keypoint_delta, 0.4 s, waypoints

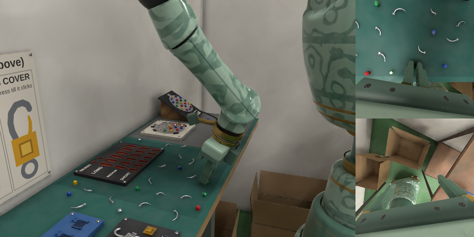R 645 239 1240, 0 100 0, 97 0 22, 110. L 65 374 670, -31 93 21, 54 0 84, 8. Base. Camera 392, 0 31 95, 100 1 0

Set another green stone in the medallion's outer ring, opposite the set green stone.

R500500500 L500489500496501494504501507 B500500500
